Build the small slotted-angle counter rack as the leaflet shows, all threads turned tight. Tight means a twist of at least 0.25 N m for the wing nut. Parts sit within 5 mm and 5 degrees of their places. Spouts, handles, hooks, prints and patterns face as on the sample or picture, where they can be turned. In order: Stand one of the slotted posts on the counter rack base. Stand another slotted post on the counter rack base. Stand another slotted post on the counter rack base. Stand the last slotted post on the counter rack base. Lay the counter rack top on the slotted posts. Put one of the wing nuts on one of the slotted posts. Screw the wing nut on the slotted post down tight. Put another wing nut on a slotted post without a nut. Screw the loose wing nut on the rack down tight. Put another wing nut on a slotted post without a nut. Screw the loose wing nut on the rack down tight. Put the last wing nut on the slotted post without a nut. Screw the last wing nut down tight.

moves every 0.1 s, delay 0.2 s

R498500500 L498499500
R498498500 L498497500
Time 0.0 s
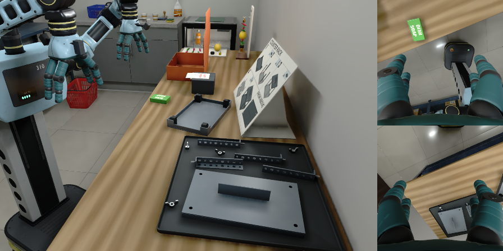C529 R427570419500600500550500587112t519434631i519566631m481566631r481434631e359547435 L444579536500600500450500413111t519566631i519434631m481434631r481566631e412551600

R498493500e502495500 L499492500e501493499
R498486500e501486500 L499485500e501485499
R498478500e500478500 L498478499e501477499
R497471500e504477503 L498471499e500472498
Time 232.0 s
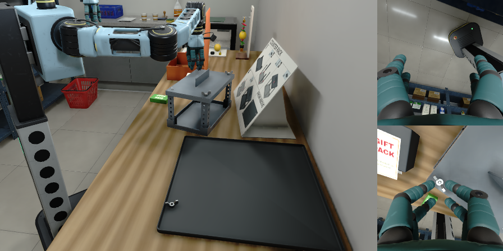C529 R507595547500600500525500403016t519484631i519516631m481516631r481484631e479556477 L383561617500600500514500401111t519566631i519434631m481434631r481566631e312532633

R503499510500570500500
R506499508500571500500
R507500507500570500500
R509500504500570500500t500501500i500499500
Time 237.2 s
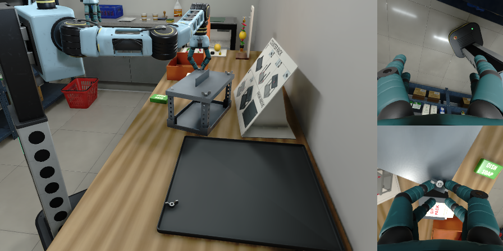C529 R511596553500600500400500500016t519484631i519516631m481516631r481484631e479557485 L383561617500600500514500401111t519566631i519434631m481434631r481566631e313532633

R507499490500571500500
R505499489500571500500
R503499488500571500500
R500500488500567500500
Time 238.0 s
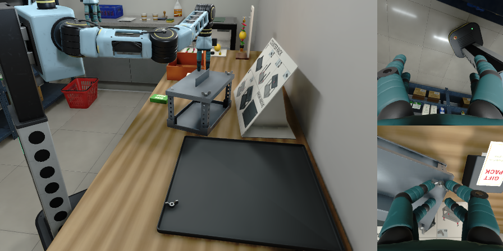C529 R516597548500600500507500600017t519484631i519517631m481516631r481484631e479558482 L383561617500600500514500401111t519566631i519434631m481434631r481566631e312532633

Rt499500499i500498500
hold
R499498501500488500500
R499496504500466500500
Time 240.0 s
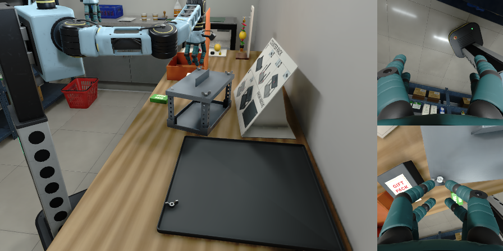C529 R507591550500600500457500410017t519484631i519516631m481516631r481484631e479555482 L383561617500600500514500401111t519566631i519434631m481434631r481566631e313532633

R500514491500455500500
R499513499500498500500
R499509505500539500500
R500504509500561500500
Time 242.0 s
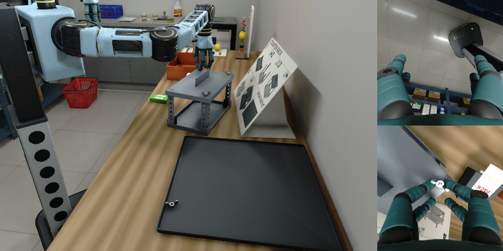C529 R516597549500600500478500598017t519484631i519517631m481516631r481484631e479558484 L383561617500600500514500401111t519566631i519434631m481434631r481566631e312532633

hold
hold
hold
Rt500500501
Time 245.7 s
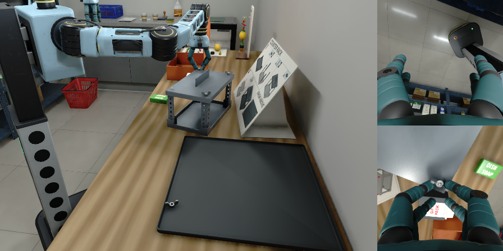C529 R511597553500600500400500500016t518484632i519516631m481516631r481484631e479558485 L383561617500600500514500401111t519566631i519434631m481434631r481566631e313532633

R507500490500571500500
R505500489500571500500t501501499i500500499
R503499488500571500500
R501499489500567500500
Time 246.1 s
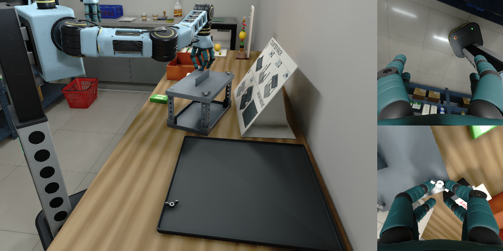C529 R515597551500600500440500580016t518484632i519516632m481516631r481484631e479558485 L383561617500600500514500401111t519566631i519434631m481434631r481566631e312532633

R499499492500547500500
R499499495500525500500
hold
Ri500499500
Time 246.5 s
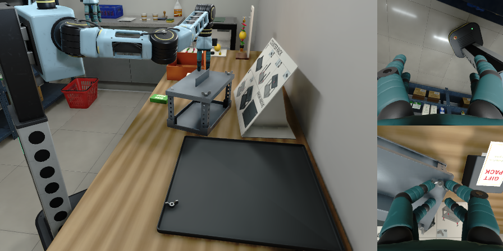C529 R516597548500600500512500599016t519484631i519517631m481516631r481484631e479559483 L383561617500600500514500401111t519566631i519434631m481434631r481566631e312532633

hold
Rt499500500
R499498501500488500500i500498500
R499496505500466500500
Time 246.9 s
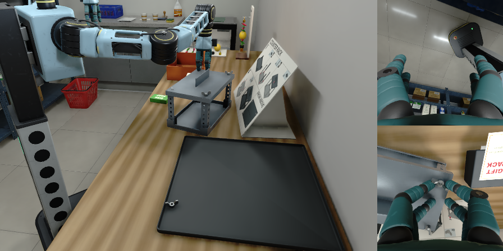C529 R516597547500600500520500598016t519484631i519517631m481516631r481484631e479560483 L383561617500600500514500401111t519566631i519434631m481434631r481566631e312532633

R498493508500445500500i500498499
R496491510500434500500i500500499
R494489509500431500500i500501500
R493489508501430500500
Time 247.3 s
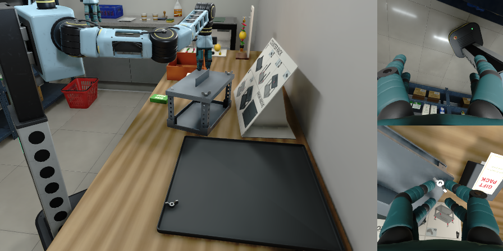C529 R516595549500600500479500598015t518484631i519515631m481516631r481484631e479559484 L383561617500600500514500401111t519566631i519434631m481434631r481566631e312532633

R491490506501430500500
R490492505501429499500
R488495503500429499500
R488498500500429499500
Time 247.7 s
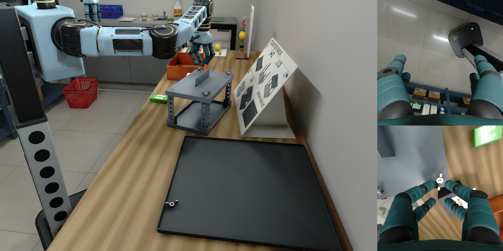C529 R514592552500600500420499559016t518484631i519516631m481516631r481484631e479556486 L383561617500600500514500401111t519566631i519434631m481434631r481566631e313532633

R488499498500430500500
R489499496500430500500
R490499494500430500500
R491500492500429500500
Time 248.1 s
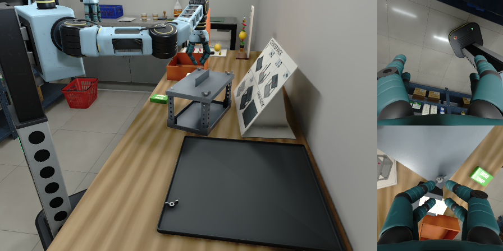C529 R510591553500600500404500470016t518484631i519516631m481516631r481484631e479555485 L382561617500600500514500401111t519566631i519434631m481434631r481566631e312532633

R493500490500429500500
R494501489500430500500
R496505488500430500500
R499511488500430500500
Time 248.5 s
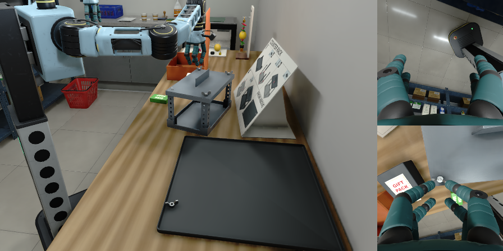C529 R507591550500600500458500409016t518484631i519516631m481516631r481484631e479555482 L383561617500600500514500401111t519566631i519434631m481434631r481566631e312532633

R500514491500454500500
R499513499500498500500
R499509505500539500500
R500504509500561500500
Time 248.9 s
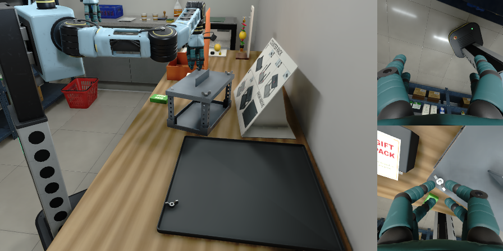C529 R507595547500600500524500403016t518484631i519516631m481516631r481484631e479556478 L383561617500600500514500401111t519566631i519434631m481434631r481566631e313532633

R501501510500569500500
R503500510500570500500
R506500508500571500500t501500500e500498514
R508500507500571500500e499497511
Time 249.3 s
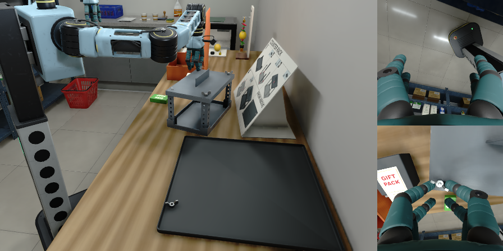C529 R507597550500600500458500409016t518484631i519516631m481516631r481484631e479557480 L383561617500600500514500401111t519566631i519434631m481434631r481566631e313532633

R509500505500571500500
R510499502500571500500i500499500
R510499500500571500500
R510499498500570500500
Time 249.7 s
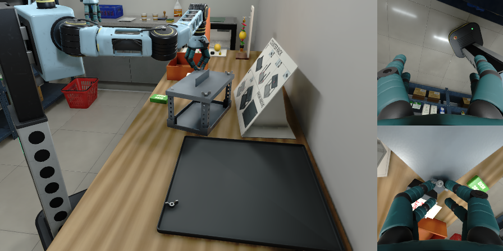C529 R509597553500600500408500460016t519484631i519516631m481516631r481484631e479557484 L382561617500600500514500401111t519566631i519434631m481434631r481566631e312532633

R510500495500570500500
R509500493500571500500
R507500491500571500500
R506500489500571500500
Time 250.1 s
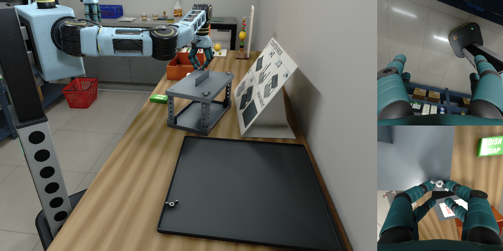C529 R514597553499600500413499550017t519484631i519516631m481516631r481484631e479557486 L383561617500600500514500401111t519566631i519434631m481434631r481566631e312532633

R504500488500571500500
R501499487500571500500
R500499489500558500500i500498499
R499500493500536500500i500497499
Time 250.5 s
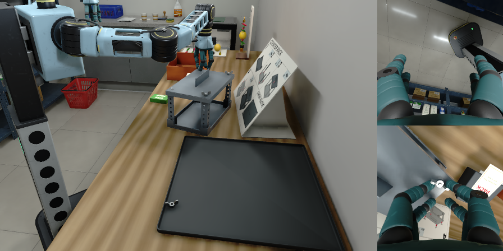C529 R516597549500600501478499598018t518484631i519517632m481516631r481484631e479558484 L383561617500600500514500401111t519566631i519434631m481434631r481566631e312532633

hold
R499500498500506500500i500496499
Rt502501500i500495499
hold
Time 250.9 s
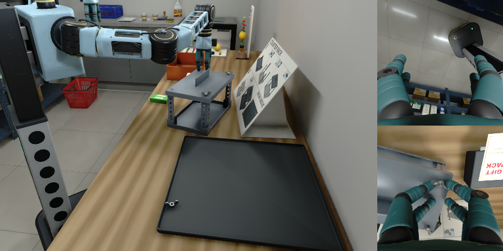C529 R516597548500600501519499598018t518484631i519518632m481516631r481484631e479559482 L382561617500600500514500401111t519566631i519434631m481434631r481566631e312532633

Ri500495498
R499499499500497500500i500494498
R499497503500478500500t502501500
R499495506500456500500
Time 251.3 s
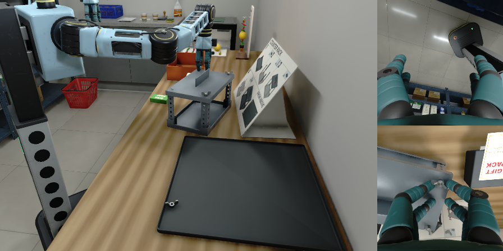C529 R516597547500600501520499598018t518484631i519518631m481516631r481484631e479559482 L383561617500600500514500401111t519566631i519434631m481434631r481566631e312532633

R497492509500439500500i500494498
R495489509500432499500
R494488509500430499500i500500501
R492489508500430499500t499500500i500503501
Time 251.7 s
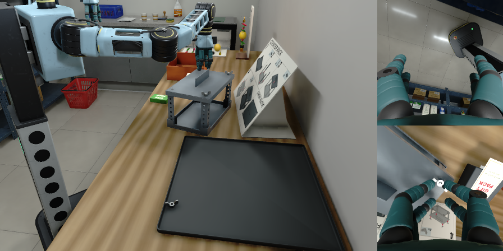C529 R516595550499600500469500595013t520484631i519513630m481516631r481484631e479558484 L383561617500600500514500401111t519566631i519434631m481434631r481566631e312532633

R491491506500430500500
R489494504500429500500
R489497501500429500500
R488498499500429500500
